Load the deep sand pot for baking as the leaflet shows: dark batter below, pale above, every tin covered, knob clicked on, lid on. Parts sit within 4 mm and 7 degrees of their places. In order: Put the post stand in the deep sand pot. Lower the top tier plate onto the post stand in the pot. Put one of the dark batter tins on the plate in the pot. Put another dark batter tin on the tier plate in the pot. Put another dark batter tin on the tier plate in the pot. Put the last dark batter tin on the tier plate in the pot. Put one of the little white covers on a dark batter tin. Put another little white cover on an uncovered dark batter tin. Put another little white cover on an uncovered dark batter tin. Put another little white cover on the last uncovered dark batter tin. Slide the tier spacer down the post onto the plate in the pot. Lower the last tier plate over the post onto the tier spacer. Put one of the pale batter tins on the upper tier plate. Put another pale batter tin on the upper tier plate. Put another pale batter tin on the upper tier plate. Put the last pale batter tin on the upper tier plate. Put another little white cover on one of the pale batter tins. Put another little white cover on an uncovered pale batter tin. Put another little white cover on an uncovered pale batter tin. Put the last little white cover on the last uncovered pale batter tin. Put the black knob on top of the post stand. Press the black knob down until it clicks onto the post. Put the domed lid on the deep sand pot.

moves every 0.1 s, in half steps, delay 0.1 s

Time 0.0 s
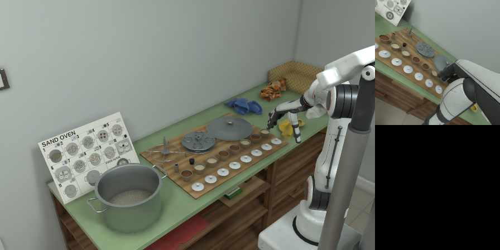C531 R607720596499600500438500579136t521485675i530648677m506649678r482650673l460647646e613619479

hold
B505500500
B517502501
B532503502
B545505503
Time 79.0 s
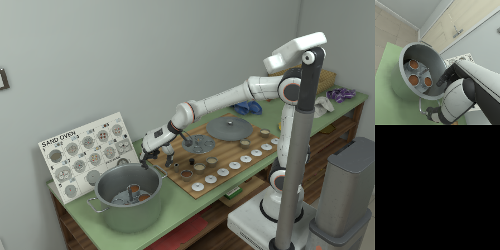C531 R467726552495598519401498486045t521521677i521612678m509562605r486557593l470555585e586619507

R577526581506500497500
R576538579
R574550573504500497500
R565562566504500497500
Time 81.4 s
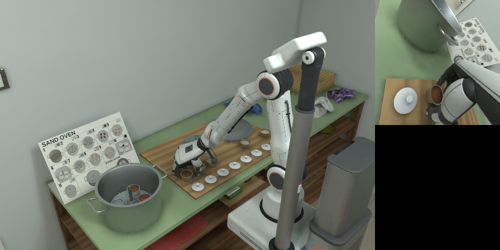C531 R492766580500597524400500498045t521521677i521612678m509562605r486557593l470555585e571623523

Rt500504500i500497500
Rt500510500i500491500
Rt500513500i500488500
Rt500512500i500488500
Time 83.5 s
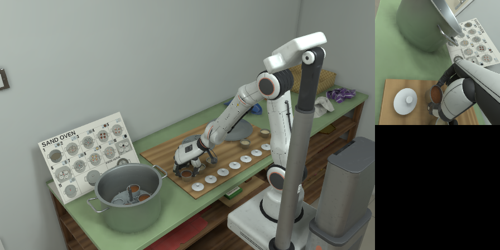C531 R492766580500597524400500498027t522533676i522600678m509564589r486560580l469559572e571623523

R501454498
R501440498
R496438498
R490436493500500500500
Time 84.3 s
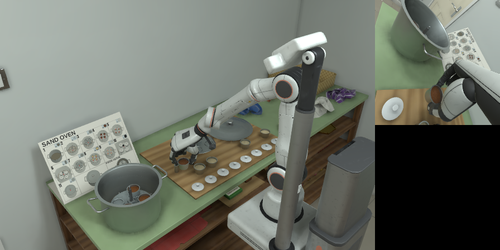C531 R487742577497597525400500490027t522533676i522600678m509564588r485561579l469559572e583620510

R460436470498464499500
R457448470498464499500
R452456468498464499500
R449466464497464501500
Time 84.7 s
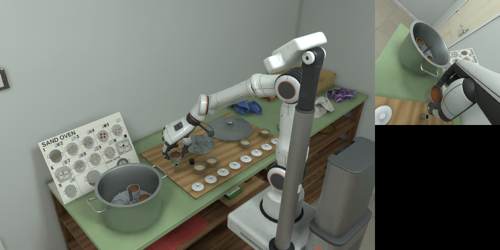C531 R477729570492597524406501465027t522533676i522600678m509564588r485561579l469559572e582620511

R449470464497464501500
R449478464497462501500
R449482464497462501500
R447486463497464501500
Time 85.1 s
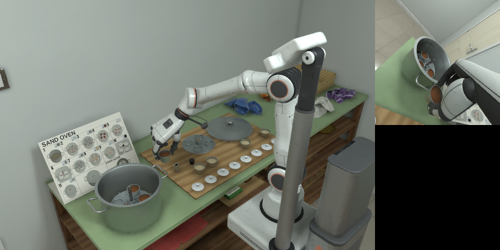C531 R466724562486597521419501441027t522533676i522600678m509564588r485561579l469559572e574621516

R447488463499464502500
R448492466499464502500
R447494463497464501500
R447496463497464501500
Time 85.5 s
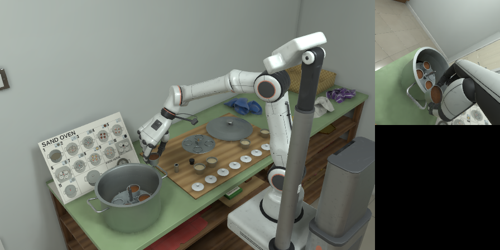C531 R454722554481597516438501421027t522533676i522600678m509564588r485561579l469559572e564624521

R445498462497464501500
R445498464499466502500
R443498463499466502500
R443498458497464501500
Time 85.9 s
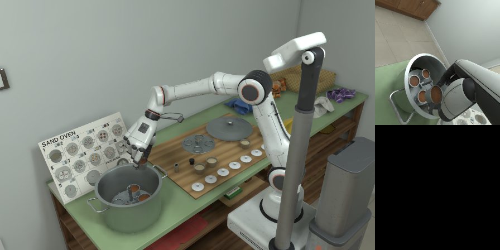C531 R439722545478597510465501406027t522533676i522600678m509564588r485561579l469559572e550630526

R439498456497464501500
R433500455499466502500
R431506455499468502500
R442530460500476500500
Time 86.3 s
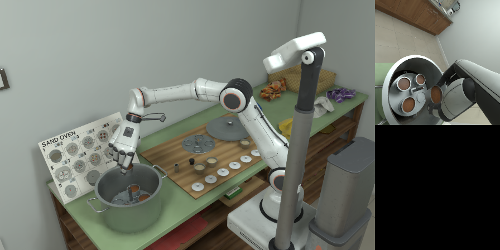C531 R425722534476597503491500400027t522533676i522600678m509564588r485561579l469559572e533641528

R458554469500488500500
R478560482499496502500
R494548494
R504526502
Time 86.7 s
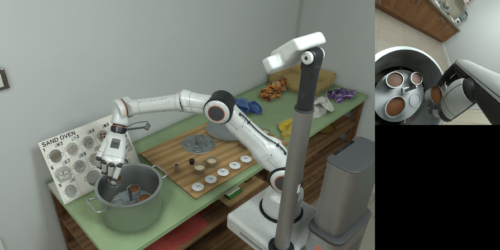C531 R418734530477597501497500400027t522533676i522600678m509564588r485561579l469559572e525649529

hold
hold
hold
hold
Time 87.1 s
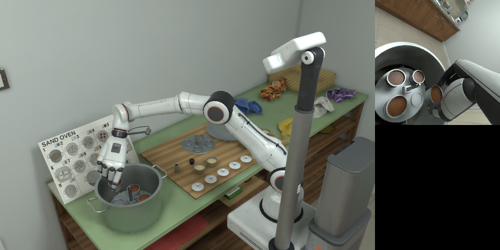C531 R418735530476597501497500400027t522533676i522600678m509564588r485561579l469559572e525649529

hold
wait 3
R500514500497500501500
R497534501t502511498
R497556501
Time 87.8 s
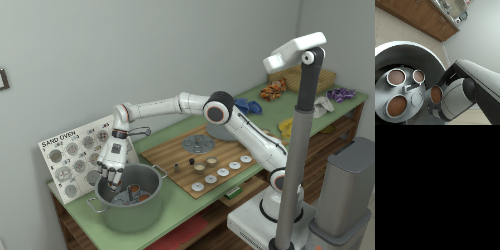C531 R418739530476597500497499400027t522533676i522600678m509564588r485561579l469559572e524650530

R501564498
R503562499
R503554499499500502500
R503540499
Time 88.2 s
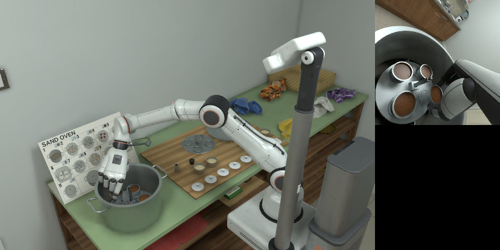C531 R417753530476597500497499400027t523533676i522600678m509564588r485561579l469559572e521654531

R503526499t500508499i500492499
R503508499t500503500i500497500
Rt500499500i500501500
Rt500499500
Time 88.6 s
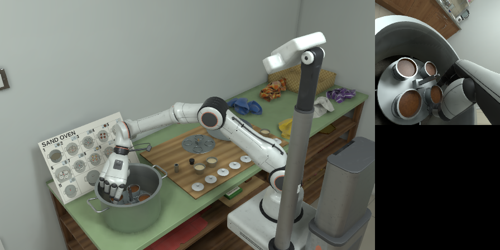C531 R418757530476597499496499400029t522532677i521602678m509564588r485561579l469559572e520656531

Rt500498500i500502500
Rt500498500i500502500
Rt500494500i500505500m500499503r500499502l500499502
Rt499494500i500506500m500499508l500500504
Ri500504500m500499508r500497508l500499505
Rm500500509r500498505l501497508
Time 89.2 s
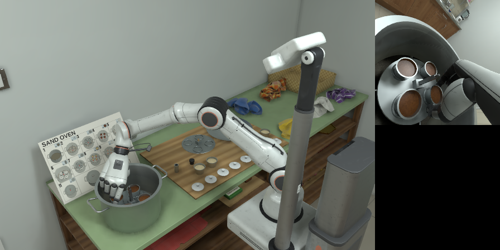C531 R418757530476597499496499400038t522526677i521608678m509563594r486560582l468559575e520656531

Rm500500508r501496506
Rt500499500m500499507r500498505l501500503
Rl501500502
Rr500500503l501500502
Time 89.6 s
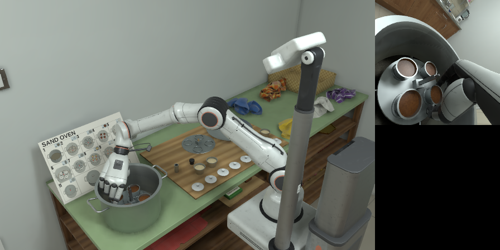C531 R418757530476597499496499400039t522525677i521608678m509562604r486556590l469557582e520656531

Rm500500501r500501502
Rr500501502l501499502
Rr500501502
R503494499
R503478499
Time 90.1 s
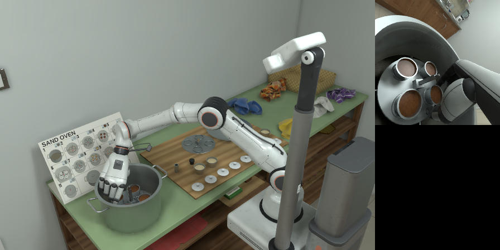C531 R418756530476597499496499400039t522524677i521608678m509562605r486557594l470555585e520655531

R503458499
R502434501
R503420499
R503412499
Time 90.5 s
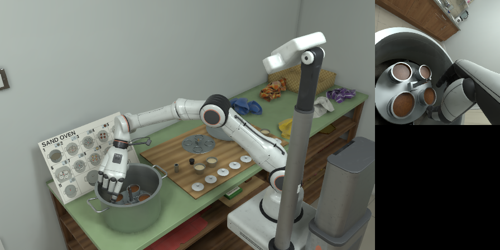C531 R418744530475597500497499400039t522524677i521608678m509562605r486557594l470555585e523651530

R503414499
R502428501
R502442501
R502468501
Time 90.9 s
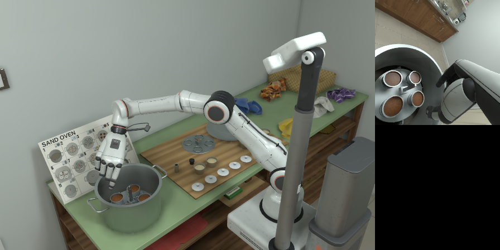C531 R418728530475597500497499400039t522524677i521608678m509562605r486557594l470555585e526648529

R503488499
hold
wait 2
Rt500496501i500506501
Rt499484502i499519502
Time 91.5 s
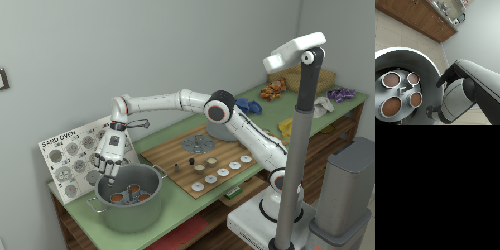C531 R418727530476597499497499400040t522524677i521609678m509562605r486557594l470555585e526648529

Rt500472501i500527501
Rt500468498i500531497
Rt500477497i501520496
Rt500488497
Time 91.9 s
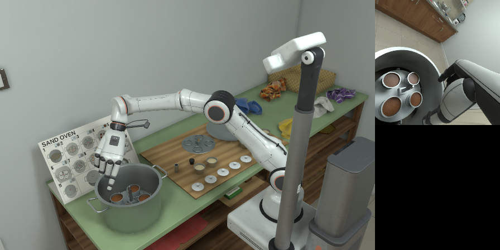C531 R418727530476597499497499400090t521491677i521643678m509562605r486557594l470555585e526648529

hold
hold
R504472500t500506501i500492502
R511450506t500512502i500486502
